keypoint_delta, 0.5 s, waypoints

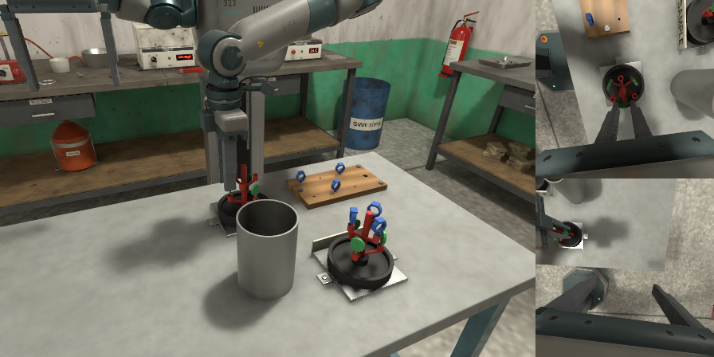R -356 182 655, 0 100 0, -95 0 -32, 128. L -78 381 632, 0 100 1, 41 1 -91, 24. Base. Camera 480, 1 51 86, 100 -2 0

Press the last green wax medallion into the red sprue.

R500500500500500500500500500 L500508499490500522509500480 B500500500
